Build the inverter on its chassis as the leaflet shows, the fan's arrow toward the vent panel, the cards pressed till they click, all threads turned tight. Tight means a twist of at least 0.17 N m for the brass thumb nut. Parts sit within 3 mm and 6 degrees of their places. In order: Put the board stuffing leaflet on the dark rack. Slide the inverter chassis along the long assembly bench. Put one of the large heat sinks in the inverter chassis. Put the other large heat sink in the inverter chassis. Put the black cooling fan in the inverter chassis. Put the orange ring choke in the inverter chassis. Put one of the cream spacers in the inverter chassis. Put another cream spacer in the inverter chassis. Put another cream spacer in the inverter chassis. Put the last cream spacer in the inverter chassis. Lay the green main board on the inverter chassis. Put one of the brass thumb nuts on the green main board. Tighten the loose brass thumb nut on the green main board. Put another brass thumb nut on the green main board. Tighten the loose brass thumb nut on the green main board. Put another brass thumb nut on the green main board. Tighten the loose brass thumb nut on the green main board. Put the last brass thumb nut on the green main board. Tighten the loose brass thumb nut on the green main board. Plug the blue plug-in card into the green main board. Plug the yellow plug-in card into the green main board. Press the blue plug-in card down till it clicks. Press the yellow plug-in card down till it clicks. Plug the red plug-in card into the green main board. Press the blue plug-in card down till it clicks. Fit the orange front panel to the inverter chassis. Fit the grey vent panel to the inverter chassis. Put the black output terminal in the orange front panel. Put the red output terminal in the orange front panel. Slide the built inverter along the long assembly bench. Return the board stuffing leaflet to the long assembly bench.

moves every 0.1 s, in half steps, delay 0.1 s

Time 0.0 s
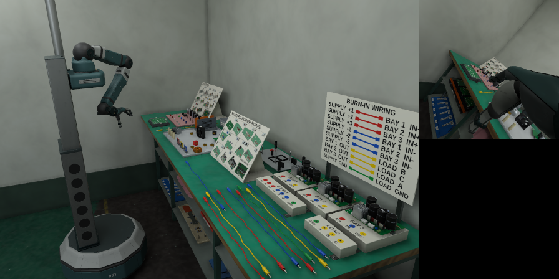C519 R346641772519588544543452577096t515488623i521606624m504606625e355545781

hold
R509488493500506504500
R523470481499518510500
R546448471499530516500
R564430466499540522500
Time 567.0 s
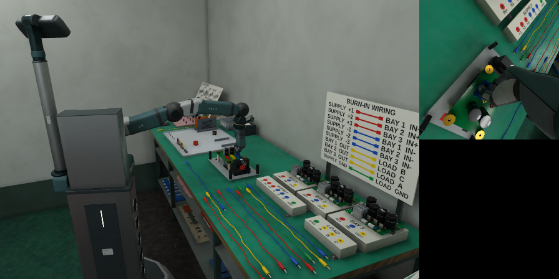C519 R528655652469579553517560422000t536553615i520541616m506535574e451591619

hold
hold
R498508502
R498510504
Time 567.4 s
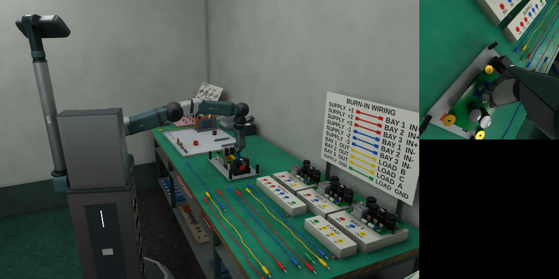C519 R529655652470579554516560421000t536553615i520540616m506535574e451591619

R498512506
R498512506
hold
R498510504
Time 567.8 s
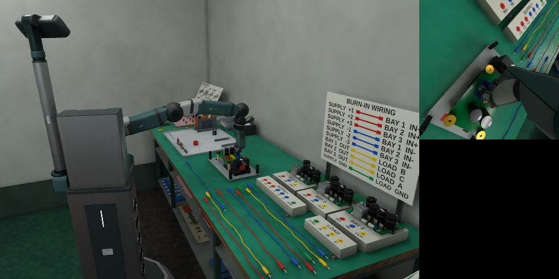C519 R528656652470579554516560421000t536553615i520540616m506535574e451591619

hold
hold
R498512502i500501500
R498514502
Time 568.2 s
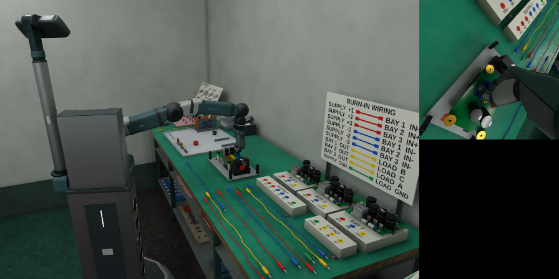C519 R528656652470579554516560421000t536553615i520540616m506535574e451591619

R498512504500498502500
R498512504
hold
hold
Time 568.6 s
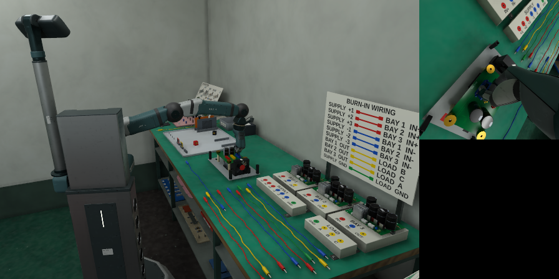C519 R528657652469579553517560422000t536553615i520540615m506535574e451592619

R496512504
hold
R496512504
hold
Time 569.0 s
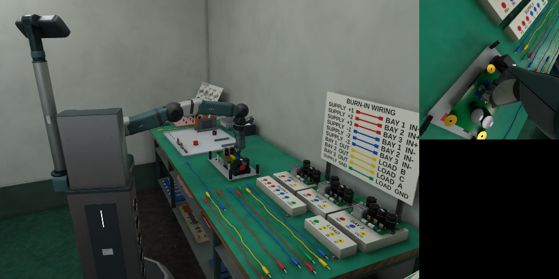C519 R528657653470579554517560422000t536553615i520539615m506535574e451591619

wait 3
R496508504
R494504504
R494504502
hold
R496504502
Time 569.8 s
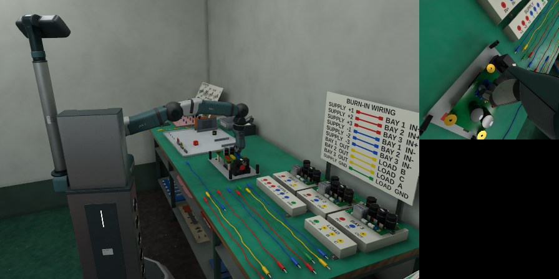C519 R528656653469579553517560422000t537554615i520540616m506535574e451591619

hold
Rt498506498i500503503
Rt500508496
Rt500509496
Rt500507497i500504503
R500506500i499504502
Rt499501500
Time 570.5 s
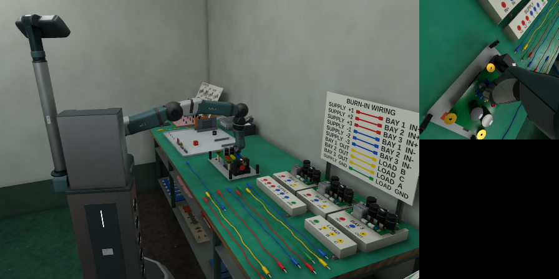C519 R528656653469579553517560422000t540558613i520542618m506535574e451591619

Rt499495502i499503501
Rt499493503i499503500
Rt499493503i500503500
hold
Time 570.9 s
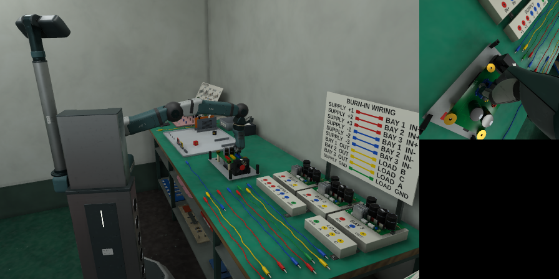C519 R528657653469579553517560422000t540556613i519543618m506535574e451591619

hold
hold
R498498500t500505499i500499500
R496494500t499511495i501498501
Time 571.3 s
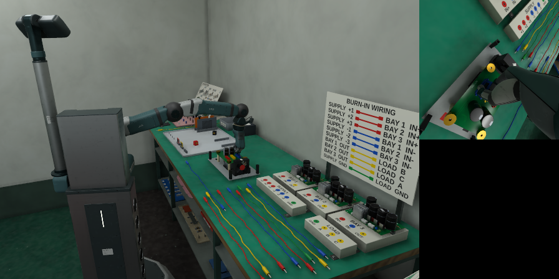C519 R528657653469579553517560421000t540553615i519543617m506535574e451591619

R496478500t498515492i501497501
R494462502t498511493i501496500
R483458513500500498500t498504496i500496499
R464468530500502498500t498497501i499500499
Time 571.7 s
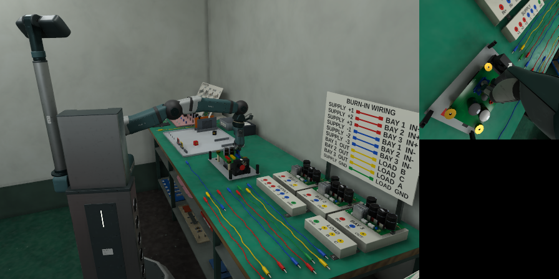C519 R526651654469579553517560422000t539564609i521541618m506535574e449586620

R438484552498504496500t499493505i499502499
R436498552t501494506
R462500530t502494505
R491500507500500498500t503497502
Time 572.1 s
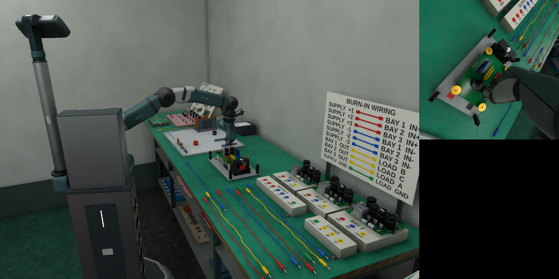C519 R515649663472580553517559421000t539558613i520542617m506535574e442574623

Rt503499500
R500500500500500500500t503500500
Rt503500500
Rt503500500
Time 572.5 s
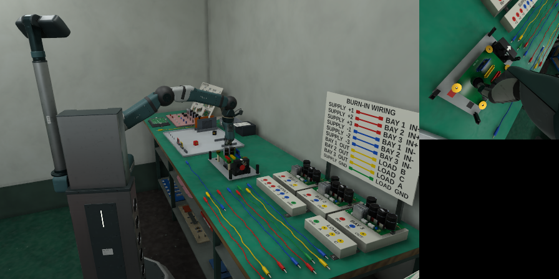C519 R515649663472580553517559421000t543556614i520543617m506535574e441572623

R485500511t503500499
R445504544500502496500t503500499
R407506576500504494500t503500499
R394506585500504494500
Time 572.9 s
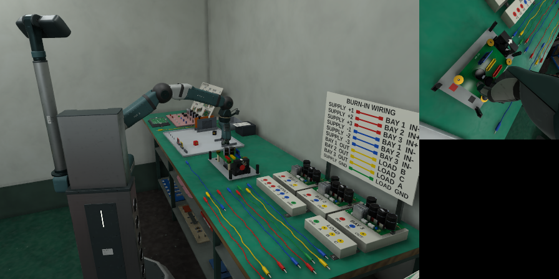C519 R505650671475581554517558421000t547556613i520543617m506535574e434565626

R400504582500502494500t503500499
R407506576500500494500
R407506576500500496500t503500499
R407506576500500496500
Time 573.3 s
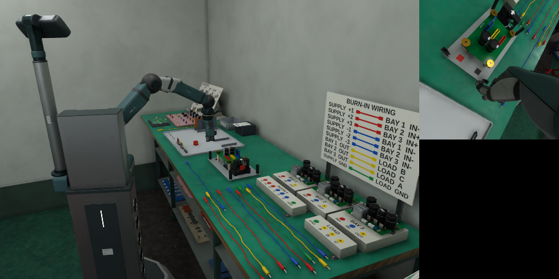C519 R487651686478581554519558421000t550557612i520543617m506535574e425558631

R407506576502500496500t502500499
R407504576502500494500
R407508576502500496500
R411516576502498496500
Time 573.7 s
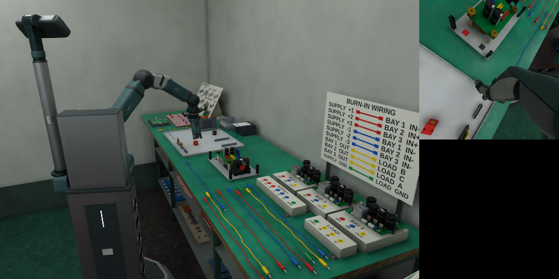C519 R468652703481581556520559422000t552557611i520543617m506535574e415554637

R417526571504498496500
R428534559
R443534544502500498500
R464528530
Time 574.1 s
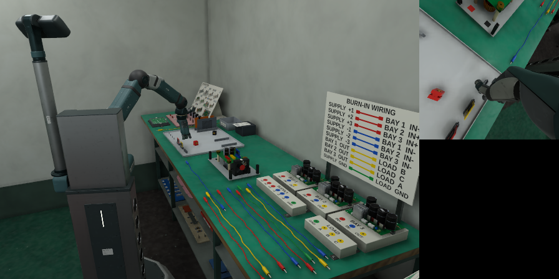C519 R450659718483580557522560423000t552557611i520543617m506535574e406555645

R479520517
R491510507
hold
hold
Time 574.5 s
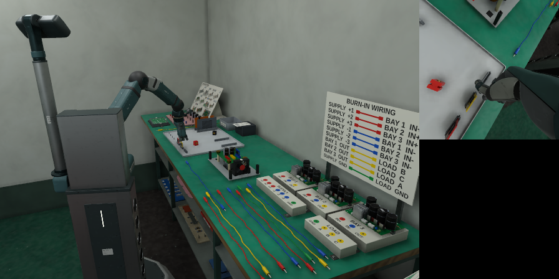C519 R447662720483580557522560423000t552557611i520543617m506535574e406556647

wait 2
R491506519502498500500t499500500
R479512539
R473520550500498500500
R475524550500498500500t499501500
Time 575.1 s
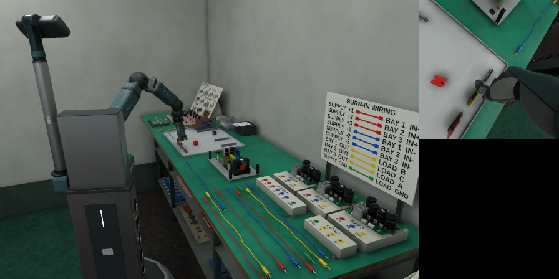C519 R444663725482580558523560424000t551557611i520543617m506535574e405560651

R484532535
R493538516
R500534502
R504524500
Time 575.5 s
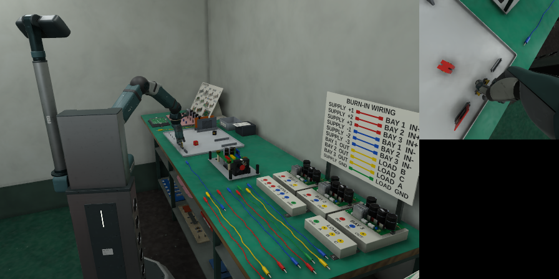C519 R441669731482580557524560424000t550557611i520543617m506535574e405564655

R504514500t499500500
hold
hold
hold
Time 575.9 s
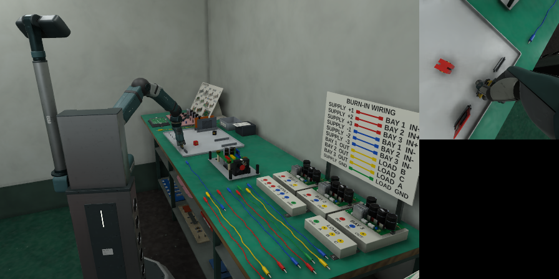C519 R442673731482580557524560424000t549558611i520543617m506535574e406566656

Rt487506499
hold
Rt487506499
Rt488506499i501500501
Rt488506499
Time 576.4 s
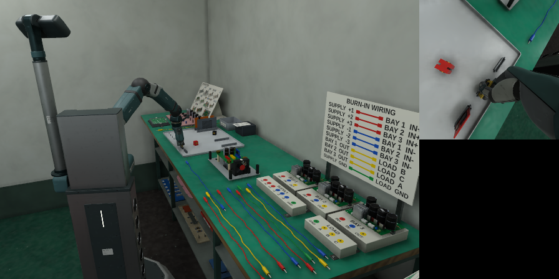C519 R442673731482580557524560424000t540561611i520544618m506535574e406566656

Rt488505499
Rt490502500
Rt490501501
Rt490499502
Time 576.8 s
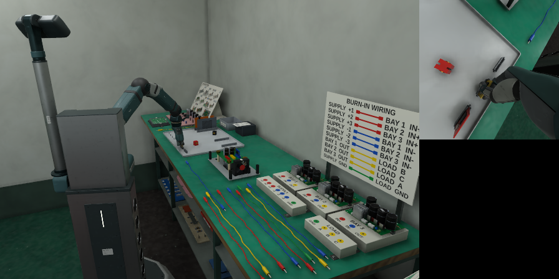C519 R442673731482580557524560424000t541560611i520544619m506535574e406566656

hold
hold
R500494502
R500488502
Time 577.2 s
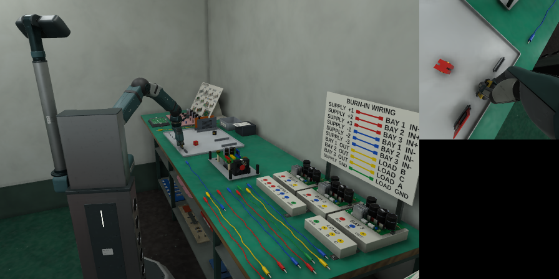C519 R442672731482580557524560424000t541559612i520543619m506535574e406566656

R502480500
R502476500
R502462500
R500444500
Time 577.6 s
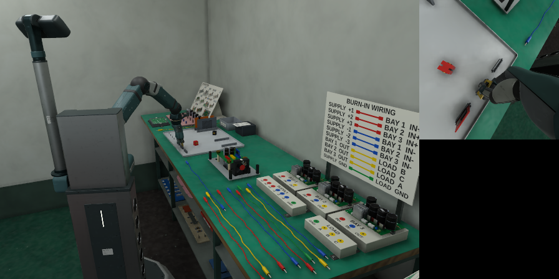C519 R442668731482580557524560424000t541559612i521544619m506535574e405564655

R500416498
R502398494
R520400477
R539416456
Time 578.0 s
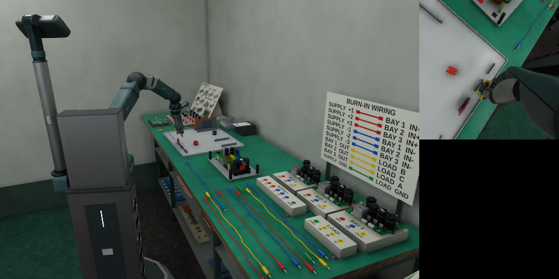C519 R443648729482580558524560424000t541559612i521544619m506535574e403556648

R560448436498502502500
R573478423496504502500
R580496415496504504500
R580500413
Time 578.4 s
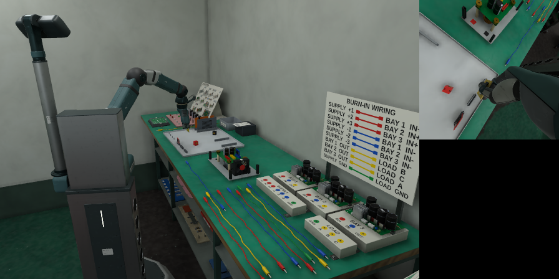C519 R458641714482581556521559422000t541559612i521544619m506535574e407551639

R578502413498502504500
R578500415498504504500
R580500415498506504500
R580500415
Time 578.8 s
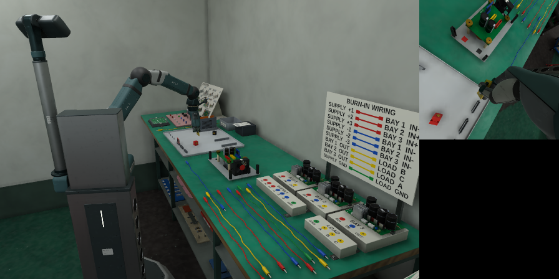C519 R472641698482581556519558421000t541559612i521544619m506535574e412550634

R578500415498504504500
R578500415498504504500
R580502415500504504500
R580500415500504504500
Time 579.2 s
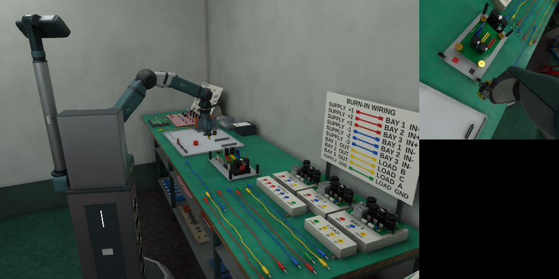C519 R492641677481581555514558420000t541559612i521544619m506535574e422553626

R580500415500504504500
R578502417
R576508419500502504500
R571518423500502504500
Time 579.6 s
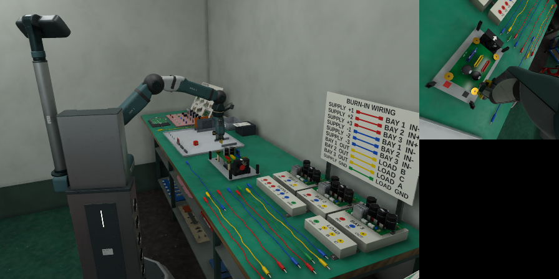C519 R508641659479581556511558420000t541559612i521544619m506535574e432559619

R556538442
R534552464
R515548485500500500500
R504536496
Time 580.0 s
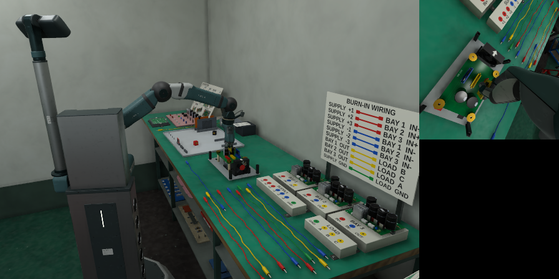C519 R516649650479580556510559420000t541559612i521544619m506535574e439566616

R500518500
hold
hold
hold
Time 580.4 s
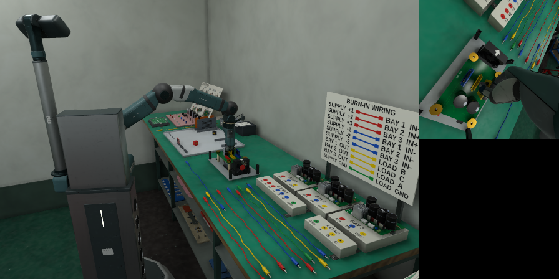C519 R517653650479580556510559420000t541559612i521544619m506535574e440568616

hold
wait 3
R510502503500498498500
R518502505502494498500
R518504503
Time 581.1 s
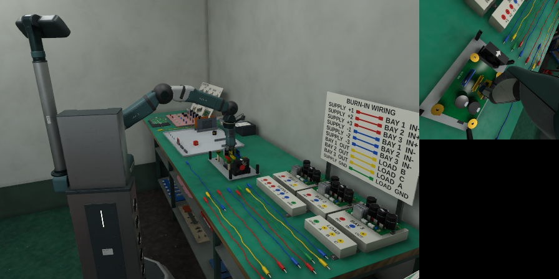C519 R518653650478580556512559420000t541559612i521544619m506535574e441569617

R512504503500496498500
R506502500
R502502500
R502506500500500500500
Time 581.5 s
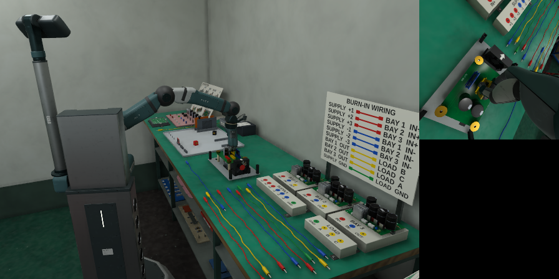C519 R520653650478580556514559421000t541559612i521544619m506535574e442571617

R500510500
R500510500
R500510500
hold
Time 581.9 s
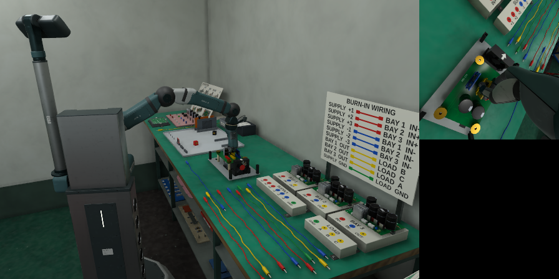C519 R520655650477580556514559421000t541559612i521544619m506535574e443572617

hold
hold
R496504498
R494508496
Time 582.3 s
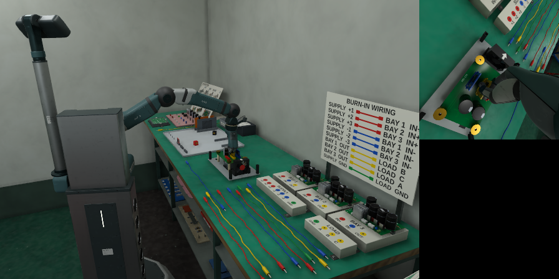C519 R520656650477580556514559421000t541559612i521544619m506535574e443572617

R496512496
R500514498
R500514500
R498510500
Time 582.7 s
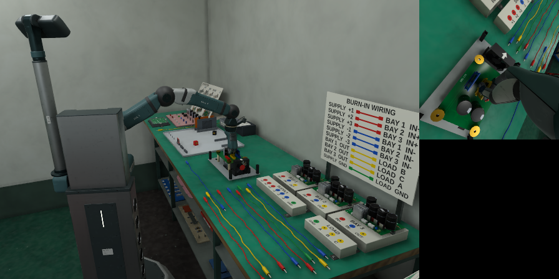C519 R520657650478580556514559421000t541558612i520542618m506535574e443571617

hold
hold
R500510500
R500512500
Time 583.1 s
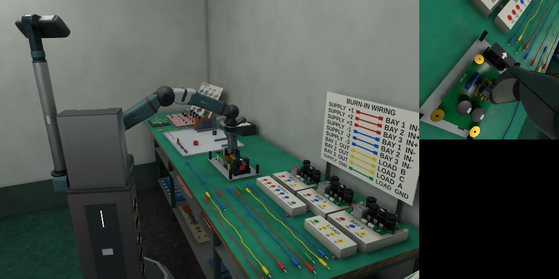C519 R520657650478580556514559421000t541558612i520542618m506535574e443571617

hold
R498512500
hold
hold
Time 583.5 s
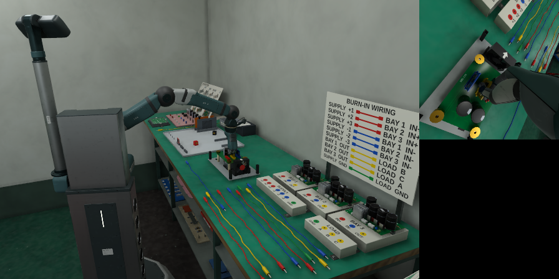C519 R519658650478580556514559421000t541558612i520543618m506535574e443571617

hold
R500502500
R500498500
hold
hold
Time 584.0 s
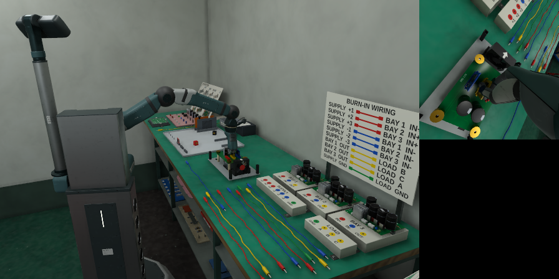C519 R519658650478580556514559421000t541558612i521544619m506535574e443572617

Rt497505498
Rt499505498
hold
Rt499503499
Rt499503499
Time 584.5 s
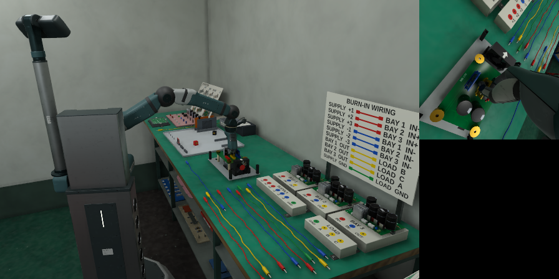C519 R519658650477580556514559421000t543559611i521544619m506535574e443572617

Rt499503499
Rt499503499i501500500
hold
hold
